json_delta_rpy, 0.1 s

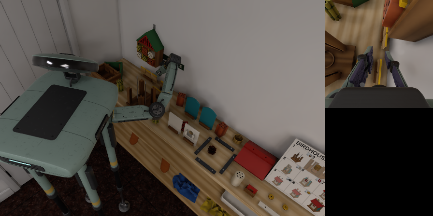R 775 -260 175, 38 45 -81, 89 -41 19, 30. Base. Camera -502 -506 1187, 67 11 -73, 22 -97 6

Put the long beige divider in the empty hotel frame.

{"arm": {"position": {"x": 9.5, "y": -2.2, "z": -8.2}, "rotation": {"roll": 3.8, "pitch": 0.5, "yaw": -0.9}}}
